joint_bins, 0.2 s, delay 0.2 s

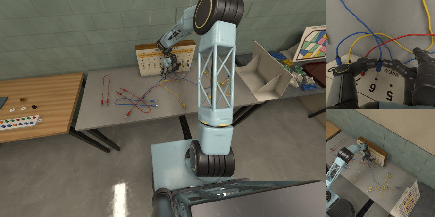R joints 9 44 21 91 -42 53 -65, 809 -11 80, 7 -30 -95, -14 94 -30, 7, tips 0 -18 157, 30 94 176, 0 12 159, -30 106 172. Torso joints 495. Base. Camera 8 193 781, 52 -8 -85, -14 -99 0

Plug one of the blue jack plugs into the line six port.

128 130 128 125 128 129 127 0 128 128 128 128 128 128 128 128 128 128 128 128 128 128 128 128
